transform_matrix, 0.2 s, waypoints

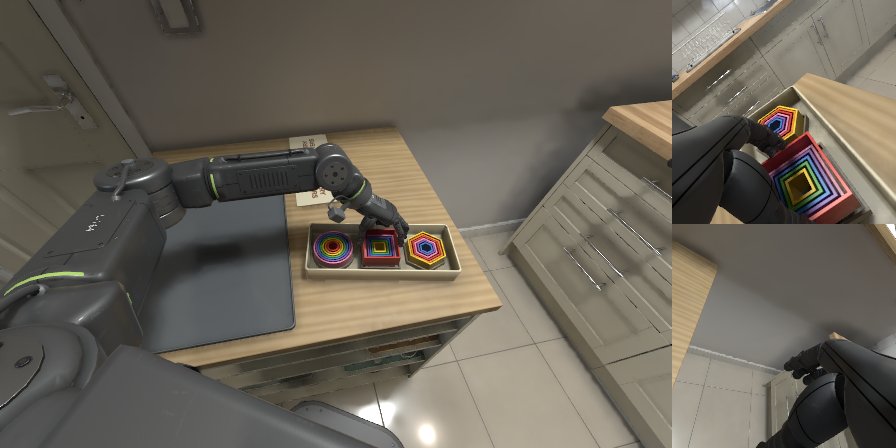R 466 -294 321, 0 0 -100, 100 0 0, 81, tips 13 -10 103, 18 89 104, 3 90 105, -11 90 102, -24 88 86. L 477 42 57, -13 -7 -99, -32 95 -3, 71, tips 12 1 105, 20 -83 105, 5 -83 106, -8 -36 47, -18 -35 43. Base. Head 18 51. Camera 126 23 529, 60 20 -77, 32 -95 0
right matrix: 0.000 1.000 -0.003 0.466 1.000 0.000 0.001 -0.294 0.001 -0.003 -1.000 0.321; gripper: 0.081; thumb: 0.013 -0.010 0.103; index: 0.018 0.089 0.104; middle: 0.003 0.090 0.105; ring: -0.011 0.090 0.102; little: -0.024 0.088 0.086
left matrix: -0.939 -0.319 -0.128 0.477 -0.312 0.947 -0.075 0.042 0.145 -0.030 -0.989 0.057; gripper: 0.071; thumb: 0.012 0.001 0.105; index: 0.020 -0.083 0.105; middle: 0.005 -0.083 0.106; ring: -0.008 -0.036 0.047; little: -0.018 -0.035 0.043
base: 0.000 0.000 0.000
head: 0.321 0.883

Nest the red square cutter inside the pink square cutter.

right matrix: 0.000 1.000 -0.003 0.466 1.000 0.000 0.002 -0.294 0.002 -0.003 -1.000 0.321
left matrix: -0.944 -0.305 -0.130 0.477 -0.297 0.952 -0.072 0.042 0.146 -0.030 -0.989 0.053; gripper: 0.057; thumb: 0.013 -0.014 0.105; index: 0.019 -0.076 0.107; middle: 0.005 -0.077 0.106; ring: -0.009 -0.036 0.047
